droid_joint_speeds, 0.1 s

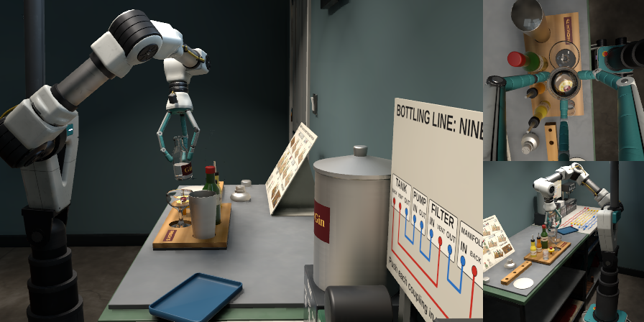R joints 135 3 -108 91 -55 92 112, 405 78 224, 4 -27 -96, -82 54 -19, 51, tips 0 -31 198, 28 16 199, -27 17 198. Torso joints 289. Base. Camera 615 -1276 481, -2 98 -19, 100 2 -2

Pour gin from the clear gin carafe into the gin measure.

[-0.11, -0.50, 0.05, -0.59, 0.01, -0.06, -0.02, 0.79, 0.000, 0.000, 0.000, 0.000, 0.000, 0.000, 0.000, 0.000, 0.000, 0.000, 0.000, 0.000, 0.00]
